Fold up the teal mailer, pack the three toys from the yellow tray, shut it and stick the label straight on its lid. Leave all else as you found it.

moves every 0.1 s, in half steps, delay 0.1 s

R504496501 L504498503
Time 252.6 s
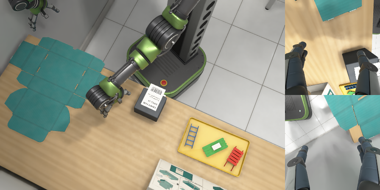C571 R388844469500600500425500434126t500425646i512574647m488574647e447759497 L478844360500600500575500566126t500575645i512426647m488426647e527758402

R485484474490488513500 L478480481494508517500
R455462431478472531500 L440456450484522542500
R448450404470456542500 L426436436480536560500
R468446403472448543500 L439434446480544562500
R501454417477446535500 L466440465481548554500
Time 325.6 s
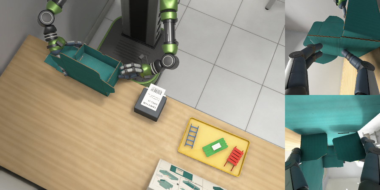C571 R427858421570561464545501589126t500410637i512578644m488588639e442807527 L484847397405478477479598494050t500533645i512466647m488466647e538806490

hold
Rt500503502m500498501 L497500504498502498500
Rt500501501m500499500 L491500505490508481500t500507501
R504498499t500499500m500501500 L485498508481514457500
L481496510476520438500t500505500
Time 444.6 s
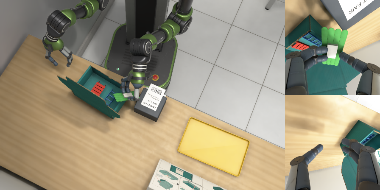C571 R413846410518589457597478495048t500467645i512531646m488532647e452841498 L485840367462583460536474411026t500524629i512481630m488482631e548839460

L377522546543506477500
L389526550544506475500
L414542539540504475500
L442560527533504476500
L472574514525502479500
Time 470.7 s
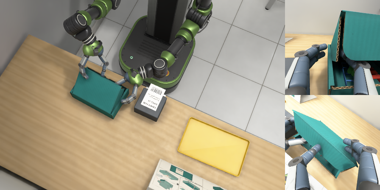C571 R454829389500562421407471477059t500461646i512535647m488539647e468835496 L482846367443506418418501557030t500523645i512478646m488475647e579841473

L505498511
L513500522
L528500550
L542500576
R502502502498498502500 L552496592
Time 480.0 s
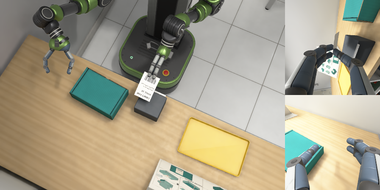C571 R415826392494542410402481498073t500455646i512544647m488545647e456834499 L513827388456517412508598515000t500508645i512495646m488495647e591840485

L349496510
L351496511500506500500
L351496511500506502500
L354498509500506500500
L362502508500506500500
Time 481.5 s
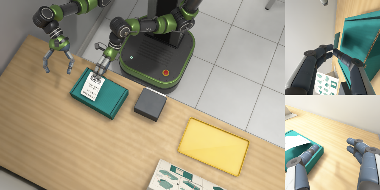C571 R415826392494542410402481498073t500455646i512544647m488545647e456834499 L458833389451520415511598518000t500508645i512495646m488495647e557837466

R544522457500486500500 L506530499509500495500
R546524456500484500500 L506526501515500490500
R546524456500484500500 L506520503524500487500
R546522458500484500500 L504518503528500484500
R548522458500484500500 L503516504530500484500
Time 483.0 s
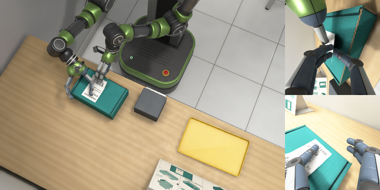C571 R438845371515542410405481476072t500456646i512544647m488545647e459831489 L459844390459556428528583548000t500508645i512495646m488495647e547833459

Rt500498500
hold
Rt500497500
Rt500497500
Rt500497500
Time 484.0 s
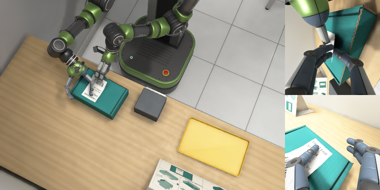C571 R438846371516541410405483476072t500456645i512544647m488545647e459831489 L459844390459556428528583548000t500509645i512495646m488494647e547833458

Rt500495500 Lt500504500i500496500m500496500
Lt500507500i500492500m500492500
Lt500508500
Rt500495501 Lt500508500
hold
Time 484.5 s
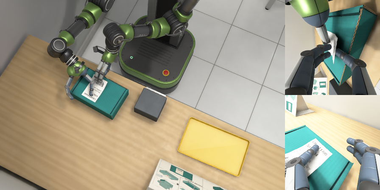C571 R438846371515541410405483476072t500455645i512544647m488545647e459831489 L459844390459556428528583548013t500517645i512487646m488487647e547833458

Rt500494501
Lt500502501
Lt500501501i500499500
Rt500494500
hold
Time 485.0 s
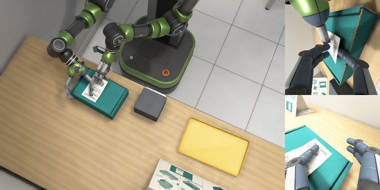C571 R438846371516541410405483476072t500455646i512544647m488545647e459831489 L459844390459556428528583548017t500520646i512485646m488485647e547833458

R504508503 Lt500500501
R504494503 Lt500499500
R502484516t500493500
R501482538 Lt500499500
R497488550t500500499
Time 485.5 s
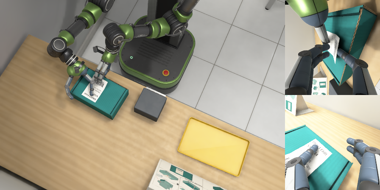C571 R438845372515542411405482476077t500450646i512544647m488545647e459832490 L459844390459556428528583549016t500518646i512485646m488485647e547833458

R500502544t500503499 Li500499501
R501512526t500504500
R501520510t500503500
R499520504t500502500
R502516502t500502500
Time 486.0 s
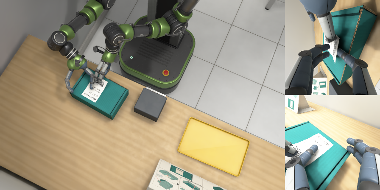C571 R438845379515542410405481475074t500453645i512544647m488545647e461834495 L459844390459556428528583548016t500519646i512485647m488485647e547833458

Lt500499499
hold
Lt500498499
hold
Rt500501501 L504498503
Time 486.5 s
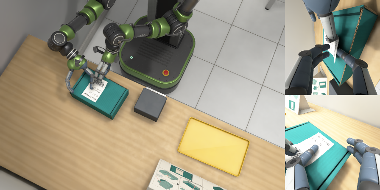C571 R438846379516541410405483476073t500454645i512544647m488545647e461834495 L459844390459556428528583548016t500518645i512485647m488485647e547833458

L505498507
L509498511
L510496513
Rt500502500 L510496517
L512496520
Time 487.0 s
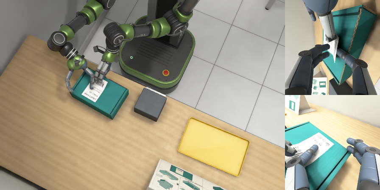C571 R438846379516541410405483475074t500453646i512544647m488545647e461834495 L460844391459555428527583548016t500519646i512485647m488485647e548833459

L512496520t500498498
L514494520t500497498
Rt500504501 L512494520
L510496517t500498500
L505500509
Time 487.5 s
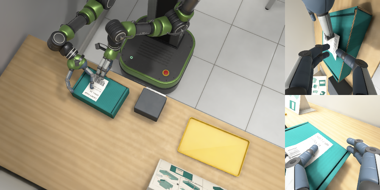C571 R438846379516541410405483475074t500454646i512544647m488545647e461834495 L462843395459556428528583548014t500516645i512485647m488485647e550834461

L503500504t500500501
Rt500504500
hold
hold
hold
hold
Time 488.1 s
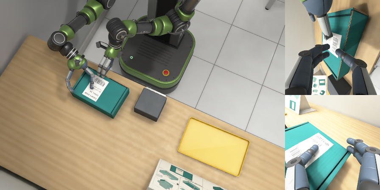C571 R438846379516541410405483475073t500454646i512544647m488545647e461834495 L463843396459556428528583548014t500516646i512485647m488485647e550835461

L500502498
hold
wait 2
L514492516
R498508498 L528482530498500502500
R502496502 L544476530496500503500
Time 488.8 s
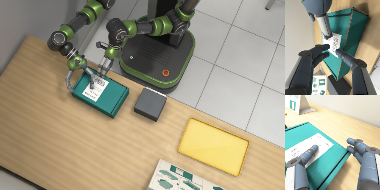C571 R438846379516541410405483475073t500454645i512544647m488545647e461834495 L463842397459556428528583548014t500516646i512485647m488485647e552835462

R509484507 L554472519491500505500
R529482522 L561472508489500507500
R547484539t500499500 L566470503487500506500
R555496546t500497500 L568470501487500506500
R547504539 L566472501487500506500
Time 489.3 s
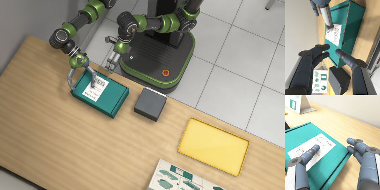C571 R443844383515542411405481476070t500457646i512544647m488545647e465836500 L475837399457549424524587543014t500516646i512485647m488485647e563839467

R529516522 L563474498489500507500
R513522510 L557478497489500507500
R504518503 L541482497491500505500
R502506502 L524490499
R500490502 L510496501
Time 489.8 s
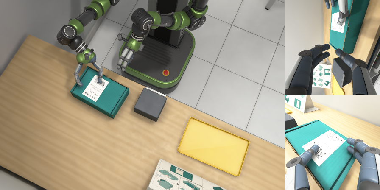C571 R448846387515542410405481476072t500455646i512544647m488545647e468837504 L487831399454541421520591536014t500516646i512485647m488485647e572840471

R497470504
R487454508500504502500
R471452518500508500500
R451458532500514500500
R434464542500516500500
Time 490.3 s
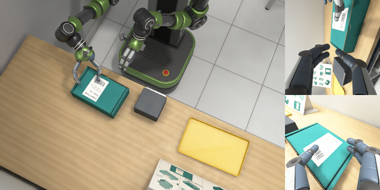C571 R444839389512542410404481478073t500455646i512544647m488545647e467837504 L488831399454541421520591535014t500516646i512485647m488485647e573840471

R423470546500520500500
R417472548500522500500
R417472550500522500500
R421474548500520500500
R445480533500514502500
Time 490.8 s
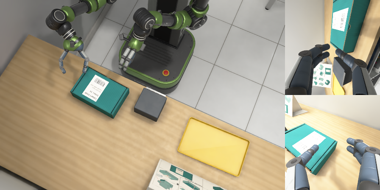C571 R427833398499542409402481493073t500455646i512544647m488545647e465838507 L488831399454541421520591535014t500516646i512485647m488485647e573840471

hold
R493496505
R502498502500502500500
hold
hold
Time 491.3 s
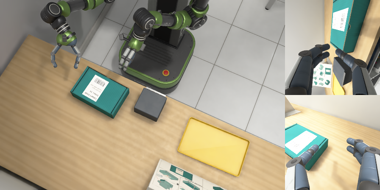C571 R421831402494542410402481498073t500455646i512544647m488545647e464838507 L488831399454541421520591535014t500516646i512485647m488485647e573840471

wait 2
L504498503
R502498500
hold
R502498500
hold
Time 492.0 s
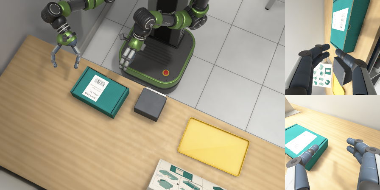C571 R421831401494542410402481498073t500455646i512544647m488545647e464838507 L488831399454541421520591535014t500516646i512485647m488485647e573840472

hold
hold
hold
hold
hold
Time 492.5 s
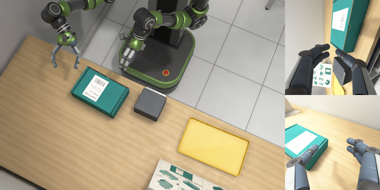C571 R421831401494542410402481498073t500455646i512544647m488545647e464838507 L488831399454541421520591535014t500516646i512485647m488485647e573840472

done
